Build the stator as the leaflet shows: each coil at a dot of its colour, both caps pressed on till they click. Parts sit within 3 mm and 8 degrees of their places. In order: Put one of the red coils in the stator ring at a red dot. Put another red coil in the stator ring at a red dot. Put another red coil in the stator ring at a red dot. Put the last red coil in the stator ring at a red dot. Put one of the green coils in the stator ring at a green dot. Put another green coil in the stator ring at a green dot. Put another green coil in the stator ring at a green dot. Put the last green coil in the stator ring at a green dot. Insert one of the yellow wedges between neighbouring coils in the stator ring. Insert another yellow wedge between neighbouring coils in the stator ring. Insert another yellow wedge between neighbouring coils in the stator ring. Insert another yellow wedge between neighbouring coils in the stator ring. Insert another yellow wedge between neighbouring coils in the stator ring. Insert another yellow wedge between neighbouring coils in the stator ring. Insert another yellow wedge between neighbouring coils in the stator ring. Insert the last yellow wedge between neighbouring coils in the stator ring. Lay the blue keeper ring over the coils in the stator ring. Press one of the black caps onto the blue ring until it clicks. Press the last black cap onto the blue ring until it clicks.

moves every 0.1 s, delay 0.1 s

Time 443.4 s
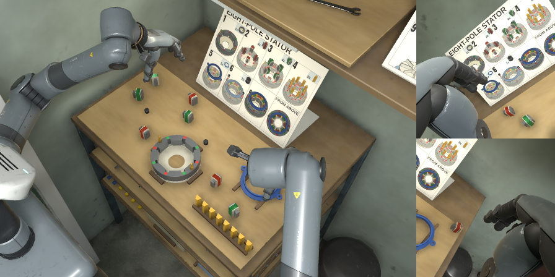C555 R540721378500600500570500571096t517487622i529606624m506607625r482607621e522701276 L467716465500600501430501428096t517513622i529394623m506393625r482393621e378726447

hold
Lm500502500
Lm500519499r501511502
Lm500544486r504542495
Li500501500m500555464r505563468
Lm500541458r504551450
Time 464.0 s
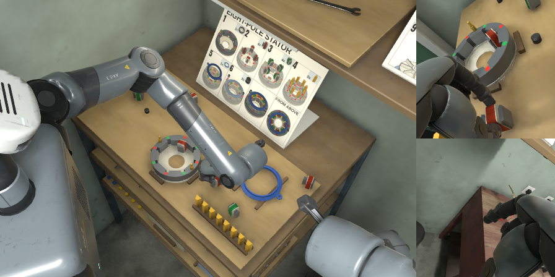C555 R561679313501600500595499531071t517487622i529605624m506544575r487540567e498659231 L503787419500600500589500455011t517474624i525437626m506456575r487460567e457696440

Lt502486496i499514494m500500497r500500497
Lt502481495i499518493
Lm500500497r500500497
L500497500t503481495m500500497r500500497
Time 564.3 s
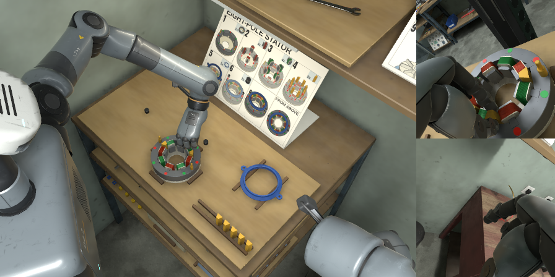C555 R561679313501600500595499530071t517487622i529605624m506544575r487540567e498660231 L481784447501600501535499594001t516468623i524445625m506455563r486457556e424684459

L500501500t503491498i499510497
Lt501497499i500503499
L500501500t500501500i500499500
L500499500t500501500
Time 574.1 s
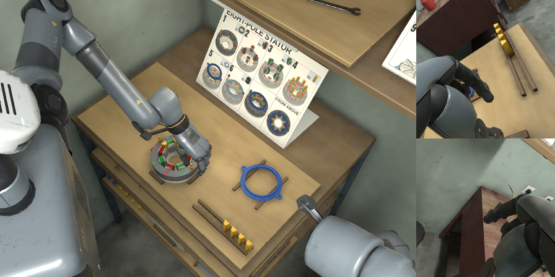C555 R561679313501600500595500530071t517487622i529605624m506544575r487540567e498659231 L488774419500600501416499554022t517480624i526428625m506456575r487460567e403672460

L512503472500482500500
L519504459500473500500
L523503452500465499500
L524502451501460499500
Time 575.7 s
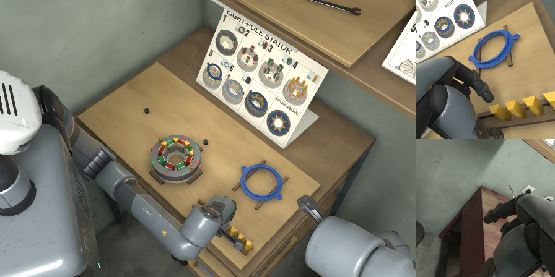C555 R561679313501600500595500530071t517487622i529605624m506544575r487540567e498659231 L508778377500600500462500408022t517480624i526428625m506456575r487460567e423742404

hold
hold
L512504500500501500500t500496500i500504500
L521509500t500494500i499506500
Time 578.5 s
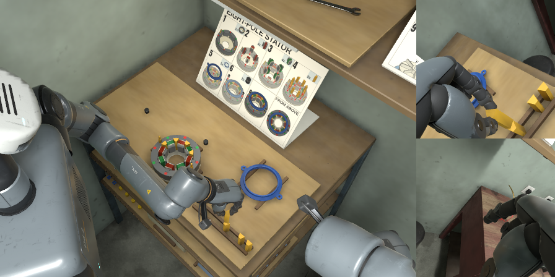C555 R561679313501600500595499531071t517487622i529605624m506544575r487540567e498659231 L508768384500600501405500470000t515466623i524444625m506455564r486457557e414728434

L478503527499542499500e465443552
L474503531499542499500
L470503536498542500500
L469502538498540500500t505487496
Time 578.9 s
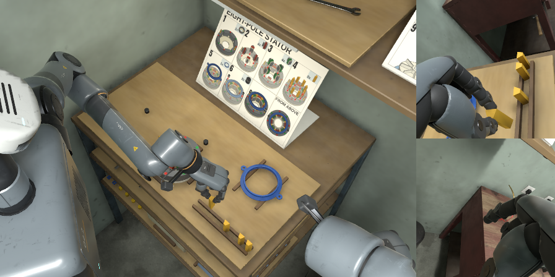C555 R561679313501600500595499531071t517487622i529605624m506544575r487540567e498659231 L497770397500600501406499533000t515466623i524444625m506455564r486457557e402700454

L475501535499531500500
L481501529499523500500
L483501525499519500500
L484501524500518500500
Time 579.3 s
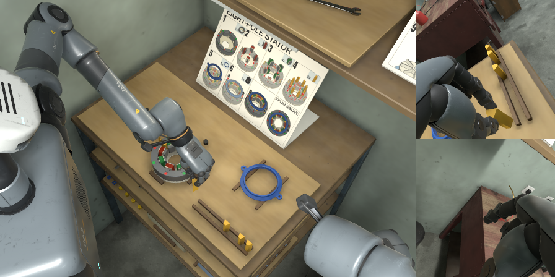C555 R561679313501600500595499530071t517487622i529605624m506544575r487540567e498659231 L487770410500600500426500567000t516466623i524444625m506455564r486457557e403674460

L482501525500518501500
L480501526500518501500
L480502526500518501500
L481502524499518501500
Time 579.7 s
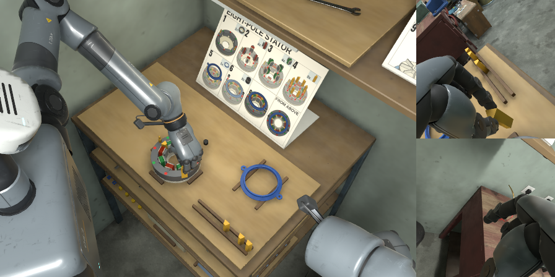C555 R561679313501600500595499530071t517487622i529605624m506544575r487540567e498659231 L479771421500600501447499585000t516466623i524444625m506455564r486457557e403666459

L483501523499516501500
L489500516500511500500
hold
hold
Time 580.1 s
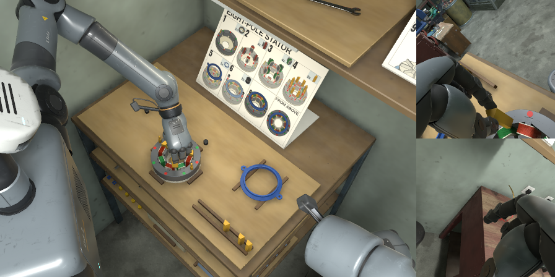C555 R561679313501600500595499530071t517487622i529605624m506544575r487540567e498659231 L474771427501600500462500593000t516466623i524444625m506455564r486457557e402665459

hold
L499504501499498501500
L499507503499497502500
L499508502
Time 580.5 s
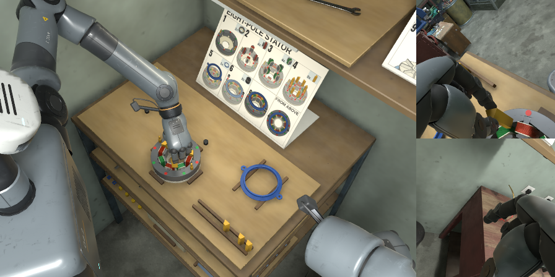C555 R561679313501600500595499530071t517487622i529605624m506544575r487540567e498659231 L474773428499600499460500592000t516466623i524444625m506455564r486457557e402666459

L500507501e505503501
L500506500
L500506499
L499508498
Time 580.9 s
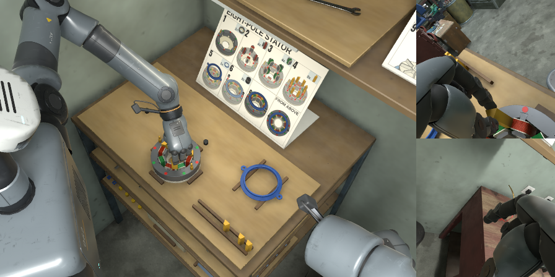C555 R561679313501600500595500530071t517487622i529605624m506544575r487540567e498659231 L474776428499600499460500591000t516466623i524444625m506455564r486457557e404668460

L500510499
L500511499
L500512499
L499510500
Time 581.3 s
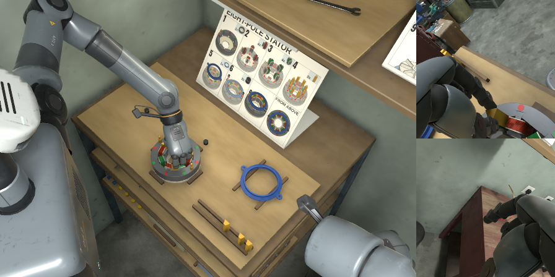C555 R561679313501600500595499530071t517487622i529605624m506544575r487540567e498659231 L474780427499600499460500591000t516466623i524444625m506455564r486457557e404670460

L499508500
L500506500
L500504500
hold
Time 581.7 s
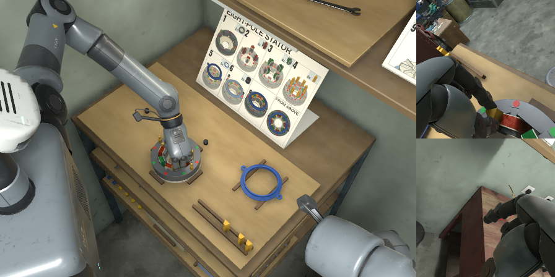C555 R561679313501600500595499530071t517487622i529605624m506544575r487540567e498659231 L474783427499600499460500592000t516466623i524444625m506455564r486457557e405673460

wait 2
L500500500t502493498i499507497
L500501499t500499500i500501500
Lt500501500i500499500
L500498500t500502500i500499500
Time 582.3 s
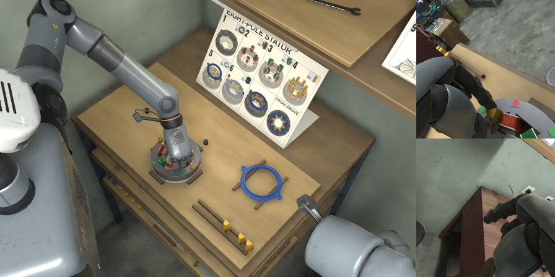C555 R561679313501600500595499530071t517487622i529605624m506544575r487540567e498659231 L474784427499600499460500592001t516467623i524443625m506455564r486457557e405673460

L501487499500499500500t500502500i500498500
L504477495500497500500t500503500i500498500
L513480483501490500500t501508500i501491500m500501504r500501504
L522488470501482500500t501512500i501487500m500500506r500502506
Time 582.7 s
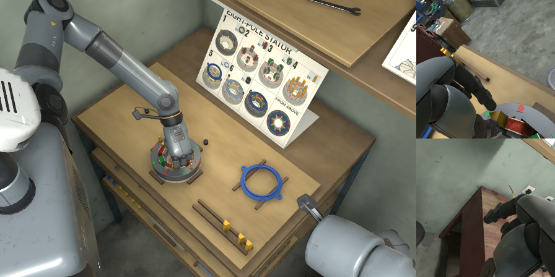C555 R561679313501600500595500530071t517487622i529605624m506544575r487540567e498659231 L475777426499600500456500590006t516470624i525441625m506455564r486458557e404669460

L524494467500481500500t501508500m500500506r500502507
L521497470499483500500t500504500m500500506r500501505
L519500472499483499500m500501505r500500504
L518501472500483499500m500501504
